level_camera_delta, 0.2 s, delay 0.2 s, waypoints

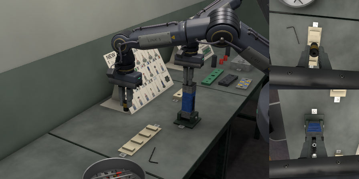R 212 521 1240, 0 100 0, -88 0 47, 8. L -38 512 1030, 0 100 0, -83 0 55, 18. Base. Camera 721, -1 41 91, 100 2 0

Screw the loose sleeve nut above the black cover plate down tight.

R498500502500559500492 L500500500500501500494 B500500500
